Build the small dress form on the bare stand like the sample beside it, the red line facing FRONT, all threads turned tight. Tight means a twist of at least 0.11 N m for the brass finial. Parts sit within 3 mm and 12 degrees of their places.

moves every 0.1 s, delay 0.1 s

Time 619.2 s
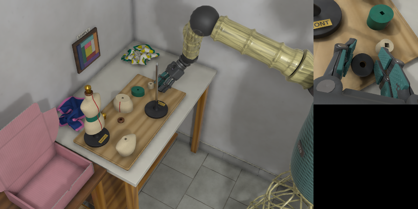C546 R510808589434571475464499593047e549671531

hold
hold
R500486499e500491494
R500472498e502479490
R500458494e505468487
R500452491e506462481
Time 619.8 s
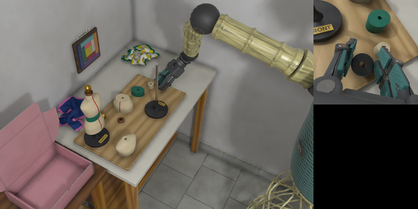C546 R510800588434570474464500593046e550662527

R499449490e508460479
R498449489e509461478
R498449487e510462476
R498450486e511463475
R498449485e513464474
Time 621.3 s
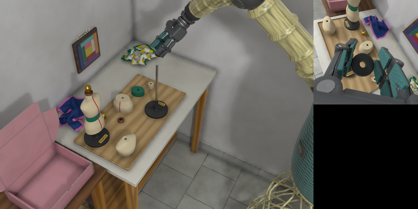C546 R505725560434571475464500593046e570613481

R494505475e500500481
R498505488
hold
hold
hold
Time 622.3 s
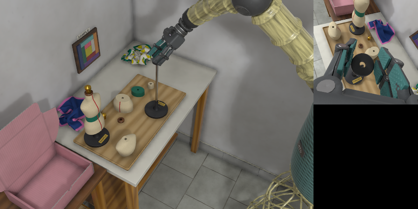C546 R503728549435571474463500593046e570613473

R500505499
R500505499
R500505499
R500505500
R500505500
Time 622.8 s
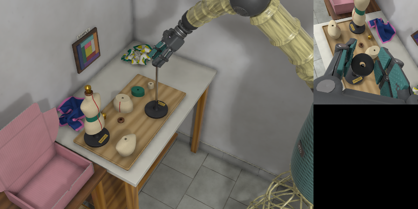C546 R502731549435571474463500593046e569614474

R500505499
R501505499e497504499
R501504500e497504499
R500503499
hold
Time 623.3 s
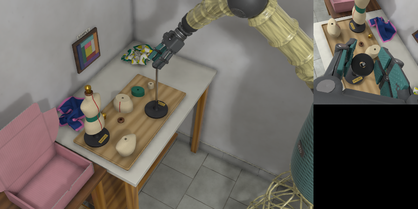C546 R503733549435571474463500593046e567616474

hold
R500513499
R500528499e487514509
R499540499e482521512
R499546499e480525515
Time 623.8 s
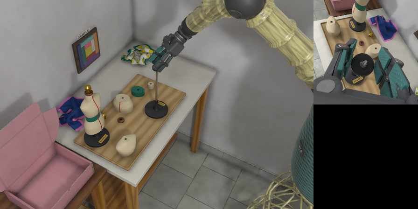C546 R502741549435571474463500593046e563621477

R500548499e479528516
R500547499e480529516
R500547499e481530516
R500547499e481532515
R500546499e482533515
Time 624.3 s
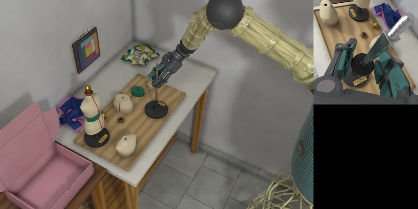C546 R502764549435571474463500593046e554634484

R500544499e484532514
R500536499e488527513
R500527499e491521508
R500518499e494514505
R500512499e496510503
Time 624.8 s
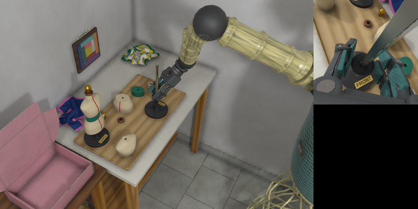C546 R502786549434571474463500593046e546649491

R500508499e497507502
R500505499500500500522e498505501
R500502499
hold
hold
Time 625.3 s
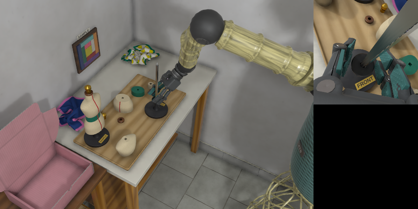C546 R502790549434571474463500593060e545652492

hold
hold
hold
R503488499500504500500
R506476498500508500500e509477488
R507466498500511500503e513470481
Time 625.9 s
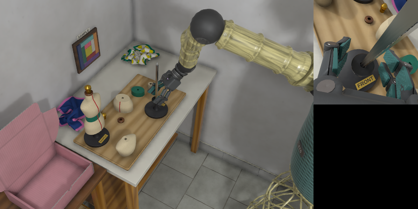C546 R503787549433571477467500595069e547647490

R506461497500514500506e516466476
R503456498500516500500e520462471
R500453500500517500509e523461468
R493454502500518500500e524465468
R486455504500518500512e524470469
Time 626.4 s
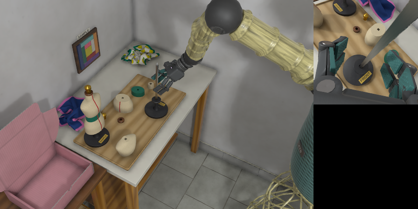C546 R505767548429571494492500600084e555631478

R479459506500518500500e521475471
R473463506501518500514e518481474
R468469505501517500500e514487478
R466476503500518500507e509493483
R465486502500518500500e502500486
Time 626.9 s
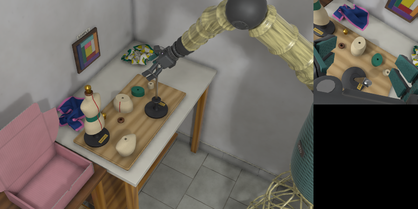C546 R493745551432571518526501597108e566619464

R465496500501518500500
R468508498501518500500
R471519497501518500500
R476530497500517500500
R480537497500517500500
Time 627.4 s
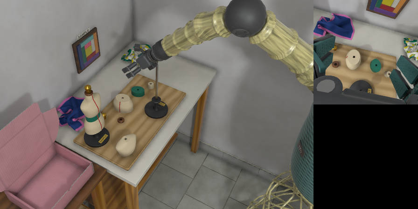C546 R474747551443571542560500580112e561627458

R484543497501518500500
R486547496501518500500
R487550496501516500500
R489551498501515500500e478546498
R491550500500512501500e480541507
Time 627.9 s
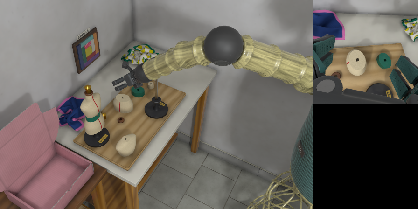C546 R465771549460571558582500557112e548651453

R492546502500509501500e483536511
R495536503500506500500
R497525502
R499512501
R500504500
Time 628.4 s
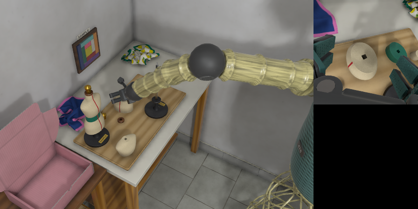C546 R462791551468571563589500546112e542663457

hold
hold
hold
hold
R499509502
R498520505
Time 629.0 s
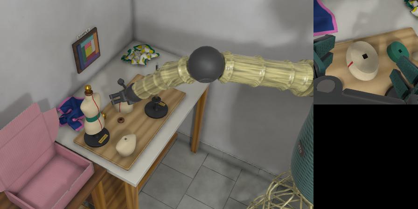C546 R462792551467571562589501546112e542665457

R497527508
R497526508
R498521506
R498516504
R498512502
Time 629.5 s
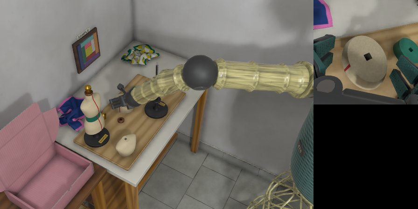C546 R460805555468571562589500546112e538678460

R499509501
R500504501
R500500500
hold
hold
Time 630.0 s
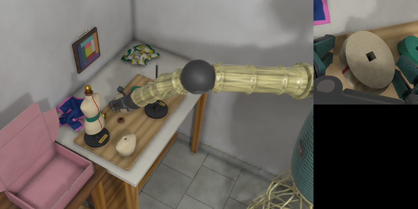C546 R460808555467571562589501546112e538680460

R500500500501500500461
hold
hold
hold
hold
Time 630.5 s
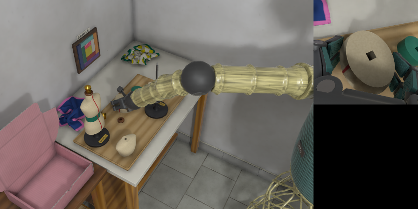C546 R459808555467570563589500546091e538681459

hold
R500498500
R500486500499499500500
R501471499499496500500
R501458497500490500500
R501452495500485500500
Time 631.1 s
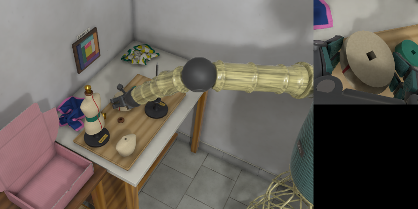C546 R459802555466571562587500548091e539676459

R501454495500483500500
R501459496500482500500
R501464496500482500500e509490479
R501466495500482500500e508480494
R501468495500482500500e508471508
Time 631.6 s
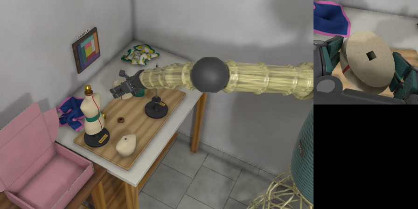C546 R460779552448571547568500574091e544665446

R501469496500482500500e509463519
R502472497500481500500e510458529
R503473497500481500500e512455538
R503475497499481500500e514454544
R504476497499481500500e515460542
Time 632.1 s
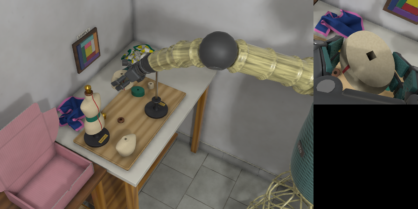C546 R461763550434570528538499592091e550646456

R504477497499481500500
R504479497500481499500
R504480498500481499500
R505481498499481500500e507486523
R506483499499482500500
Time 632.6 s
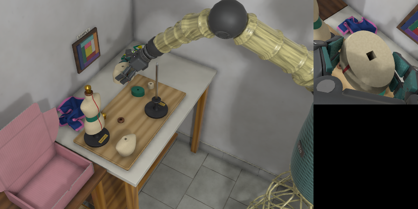C546 R463750549429571501500499600091e557630474

R506484499500481500500
R506485499500481500500
R506486500500482500500e504495521
R506486500500482500500e503497519
R506486500500481499500e503498519
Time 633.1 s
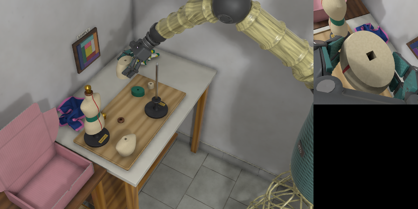C546 R467742548432570479469499595091e559626483

R507486499500481499500e503499519
R508487500499481500500e502500519
R508487500499481500500
R507488500500482500500
R507489500500482500500
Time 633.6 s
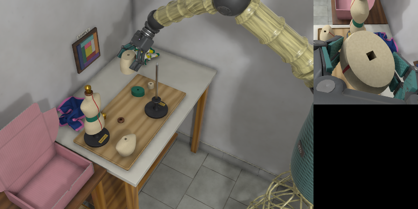C546 R471734548444571456438500578091e561625493

R508489499500482500500
R509489500500481500500e499505513
R509489500500481500500e497507512
R508490499500482499500
R508490499500482500500
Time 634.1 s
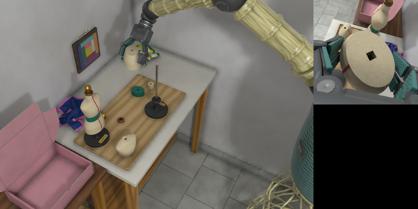C546 R476729548463571440414499552091e561627501

R510490500500481500500
R511491500499481500500
R512492500499482500500e497507508
R513494500500482500500
R515495499500481500500
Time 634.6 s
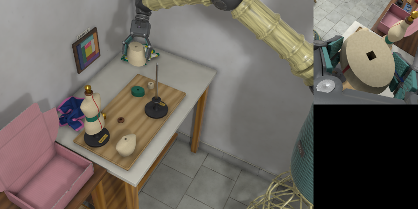C546 R481724548486571431402499519091e560629507

R517496499500481500500
R520498500500482499500
R522501499500482499500e497503497
R528505497500482500500e498500494
R533507496500483500500e501496493
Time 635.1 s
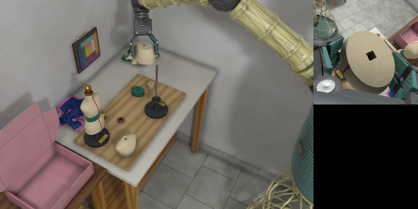C546 R491723549511571430401499484091e559631508

R531508497500489500500e503494493
R525508498501494499500
R514506499
hold
R500499499500500500500
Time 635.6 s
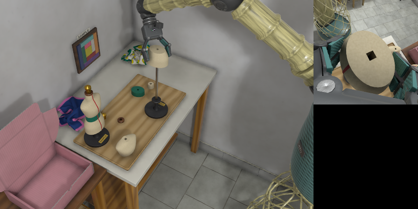C546 R505727547523571434406500467091e560629505

hold
R501499499
hold
R500501500
R500502501499500500500
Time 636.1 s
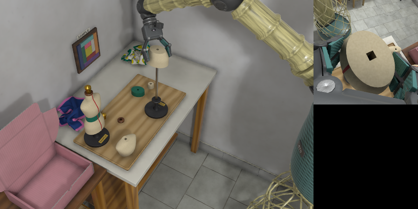C546 R505727547523571434406500467091e561629505

R501503501
R501504501499501500500
R500505500
R500505499
R500504499
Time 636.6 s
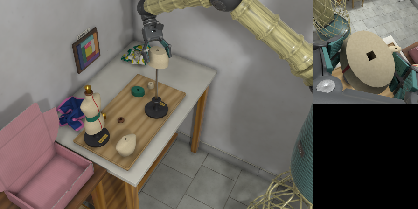C546 R505729548523570432405499467091e560630507

R500504499
R500504499
R501504499
R501504500
R500504500
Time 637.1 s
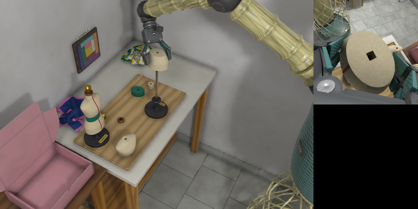C546 R505732548523570432405499467091e559631508

R500503499
hold
hold
hold
R500512500
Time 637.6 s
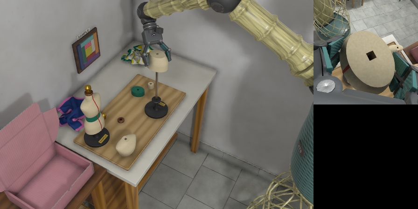C546 R505734548523570432405499467091e559632508

R500526500e491515502
R500538500500500500500e488521503
R500543500e487524505
R501544499e487525506
R501544499e488526506
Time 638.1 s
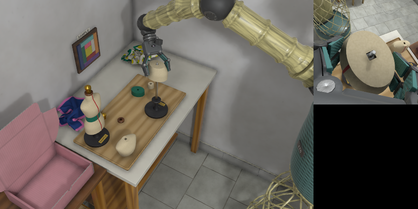C546 R505754548523570432406499467091e553643510

R500545499e489527507
R500545500e489528507
R500543500e490528507
R500540500e491527506
R501532500
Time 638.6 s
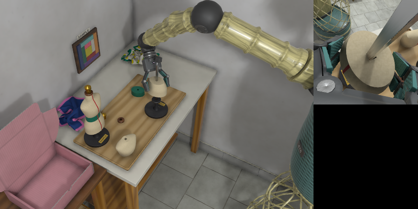C546 R505776548523570432406499467091e548656514

R500523500
R500515499
R500510499
R500507500
R500504500501500500521
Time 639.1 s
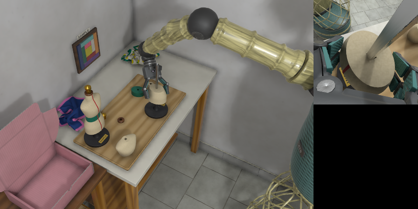C546 R505787548523570432406499467091e545665517

hold
R501500499500500500500
hold
hold
hold
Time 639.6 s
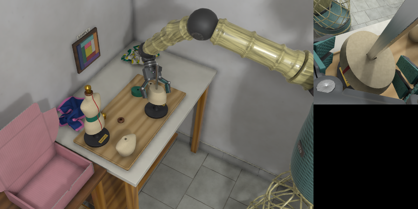C546 R505788548523570433406499467112e545665516

R497494506500505500500
R494488514500510500500
R492484521500515500500
R491482524500518500497e509490517
R490481525500519501500e510489516
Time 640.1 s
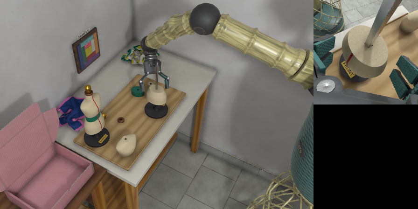C546 R502783555511570430401500484112e548663521

R490482524500519501486e511488516
R491486522500519500500e510490514
R491491520500519500494
R491495518500519500500
R491499515500518500500
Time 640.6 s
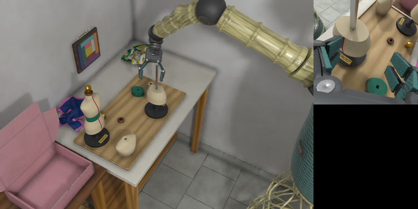C546 R496775568485570430402500520094e553657529

R490501514500519500500
R489503513500519500500e503496503
R489505512501519500500e501498501
R489509511501519500500e501498501
R489511509500519501500e501500502
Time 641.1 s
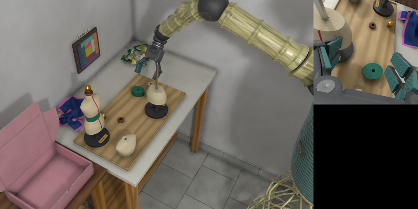C546 R490777575462570440415500553094e556655533

R488514509500519501500
R487518508501519500500
R486522507501519500500
R486530504500518500500e494515500
R487537503500515500500e491523500
